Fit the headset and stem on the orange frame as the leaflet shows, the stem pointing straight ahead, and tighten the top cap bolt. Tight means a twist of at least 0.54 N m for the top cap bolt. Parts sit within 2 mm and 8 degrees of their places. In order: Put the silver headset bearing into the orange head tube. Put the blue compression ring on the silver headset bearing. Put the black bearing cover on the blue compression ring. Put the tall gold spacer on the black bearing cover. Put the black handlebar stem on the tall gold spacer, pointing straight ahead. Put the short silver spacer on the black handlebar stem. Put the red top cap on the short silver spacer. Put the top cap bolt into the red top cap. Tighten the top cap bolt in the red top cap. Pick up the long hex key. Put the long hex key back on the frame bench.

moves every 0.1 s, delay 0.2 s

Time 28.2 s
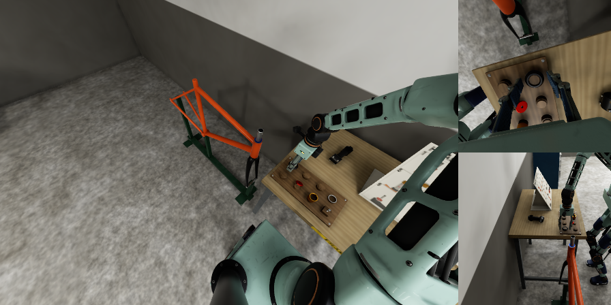C558 R580664337500600500574500568063e582526282

hold
hold
hold
hold
hold
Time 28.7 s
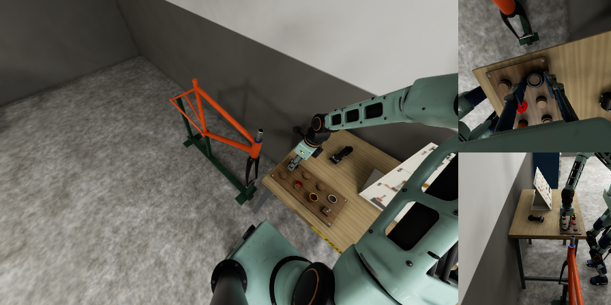C558 R580664337500600500574500568046e582526282

hold
R500493500
R500485500
R498474501
R494466504
R485460513
R475461521
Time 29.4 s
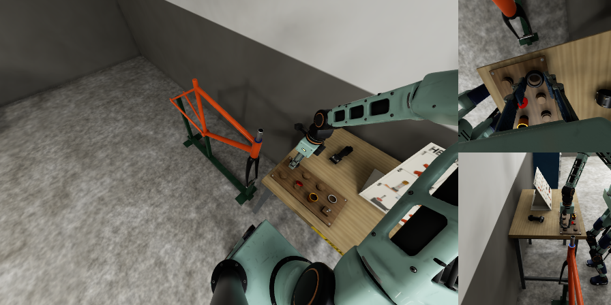C558 R580658337500600500574500568046e580523278

R466467527
R461474531
R460479533
R460479533
R459479533e486510518
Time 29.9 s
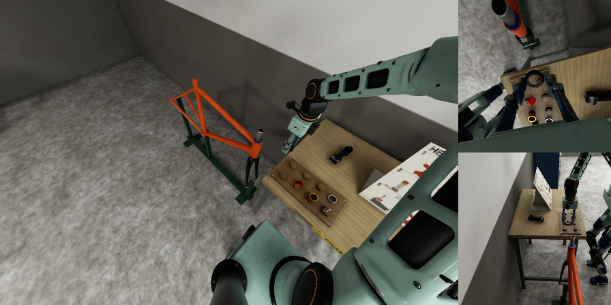C558 R566639349500600500574500567046e572518278

R460481532
R464488530
R469497525
R480509516
R492517507
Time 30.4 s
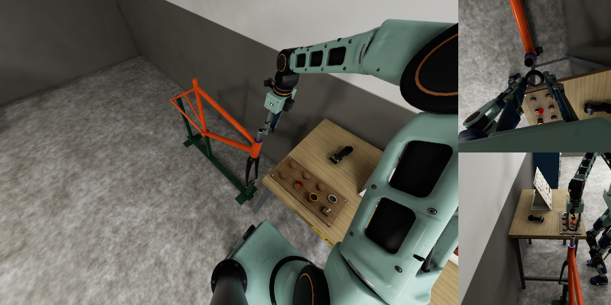C558 R545629366500600499574500567046e563524288

R499515502
R500510500
hold
hold
hold
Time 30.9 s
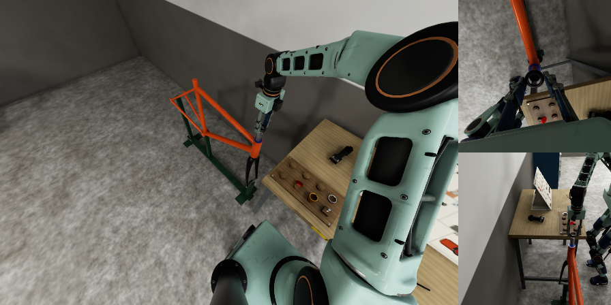C558 R539635371500600500574500567046e561529294

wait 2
R500501500
R500503500
R500504500
R500504500
R500504500
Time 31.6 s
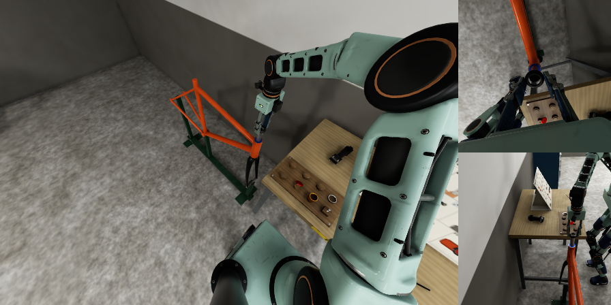C558 R539636371500600500574500567046e561529294

R500504500
R500504500
R500504500
hold
hold
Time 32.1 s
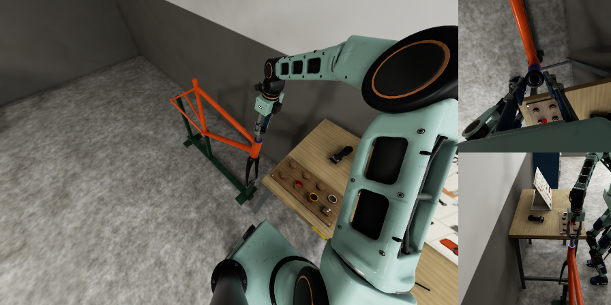C558 R539638371500600500574500567046e561530295

hold
R500510499
R500521499
R500530499
R500532499
R500529499
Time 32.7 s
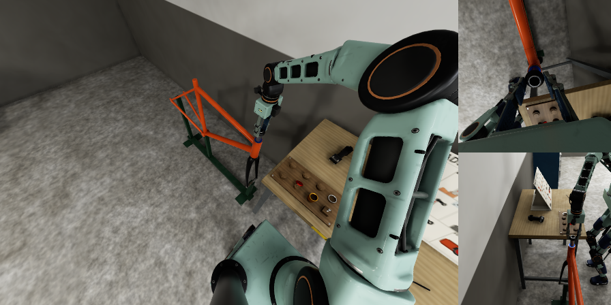C558 R539643371500600501574500567046e561531296

R500521499
R500513499
R500507500
hold
hold
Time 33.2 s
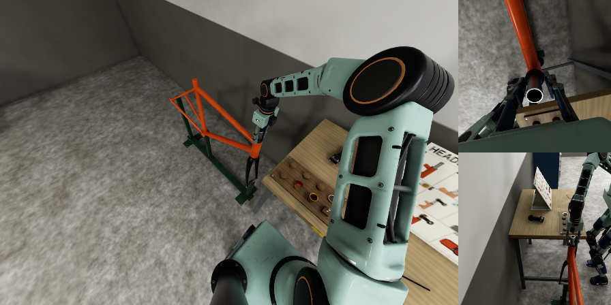C558 R539655371500600500574500568046e561537300

hold
R500500499500500500513
hold
hold
hold
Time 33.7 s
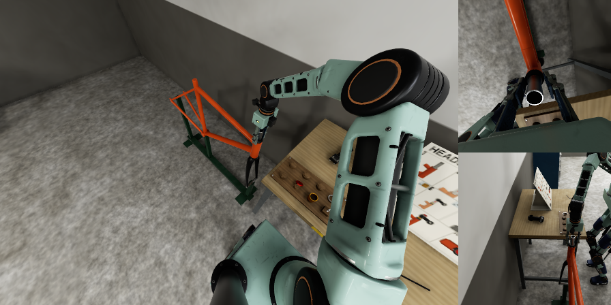C558 R539656371500600500574500568049e561538301

hold
hold
R500493501
R500484501
R500473500
R501464499500500500492
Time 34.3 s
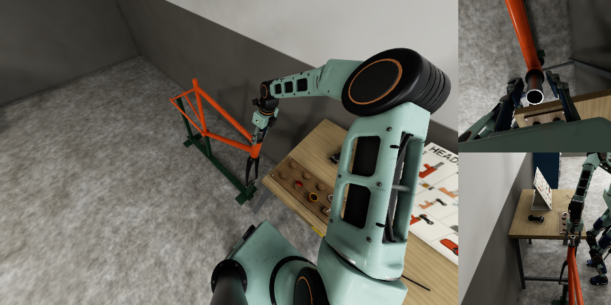C558 R539655371500600500574500568059e561537300

R501451498
R503442496
R505438493
R508440488
R514444480
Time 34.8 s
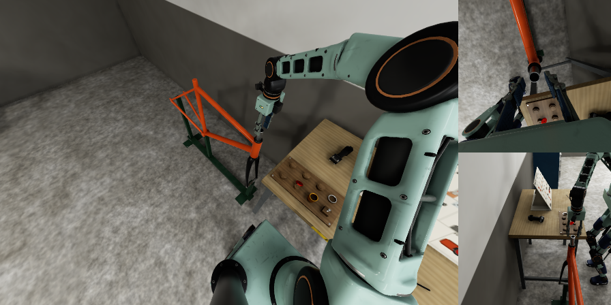C558 R540633370500600501574499567051e561527292

R519451472
R527466463
R532482455
R535500451
R534514451
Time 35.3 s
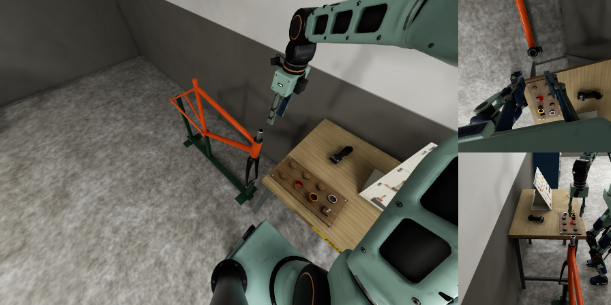C558 R549605357500600501574499567051e562512273

R533525453
R532530455
R532532456
R531532456
R531532456
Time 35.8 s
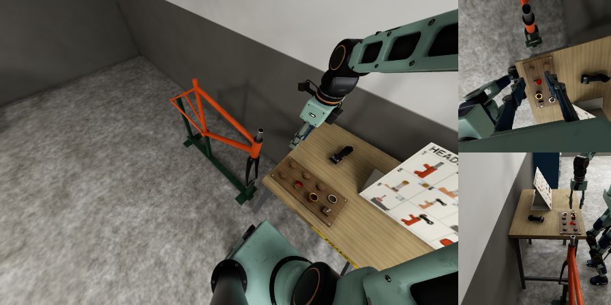C558 R566613331500600501574500568051e561503254

R531532456
R531533456
R530532458
R524533465
R517532475
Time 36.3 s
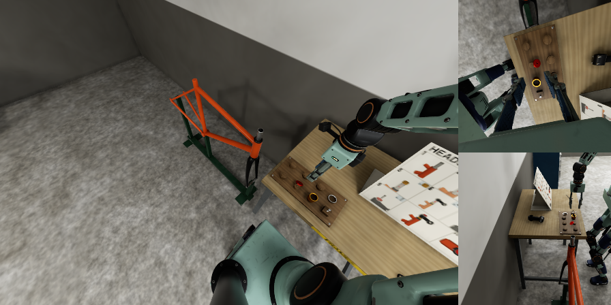C558 R583631308500600500574500568051e563502247

R509529487
R504523495
R501516498
R500509500
hold
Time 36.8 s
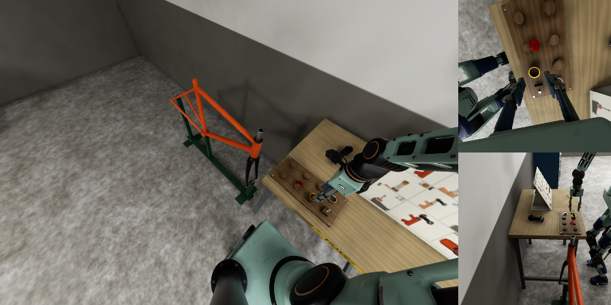C558 R591647296499600500574500568051e572505250

R500501500
R500500500
hold
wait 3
R499513501e510506507
R498525501
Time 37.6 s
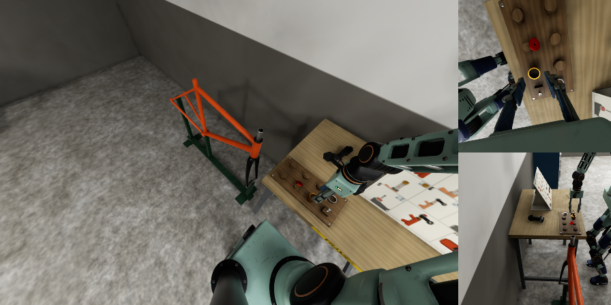C558 R591650296500600500574500568051e574506252

R498526501
R499518500
R499512499
R500507500
R500503500
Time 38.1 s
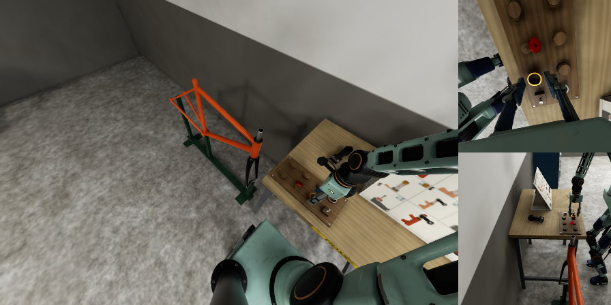C558 R591659296500600500574500568051e579511258

hold
hold
R500500500500500500474
hold
hold
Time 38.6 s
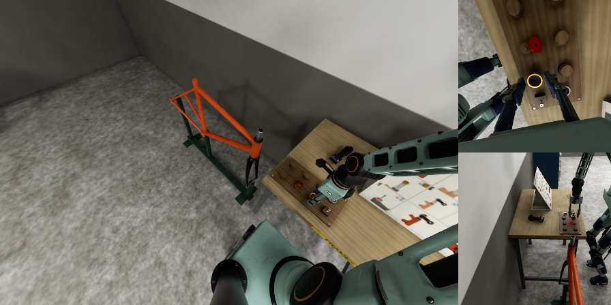C558 R590661296500600500574500568051e580512260

hold
hold
hold
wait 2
R500493500
R500485501
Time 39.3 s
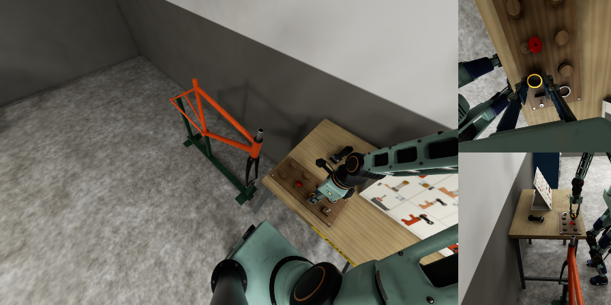C558 R590661296500600500574500568034e580512260

R498474502
R495466507
R486462521
R476463535
R468472546
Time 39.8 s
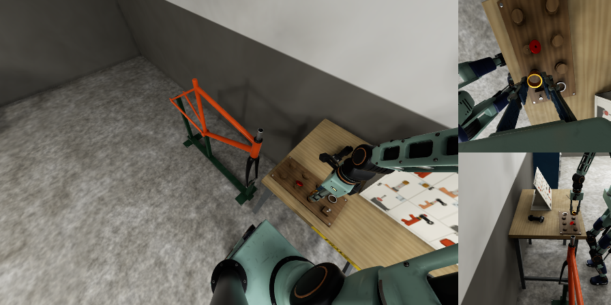C558 R589651298500600500574500568034e574507253

R464481551
R464487552
R464486553
R463486553
R463486552
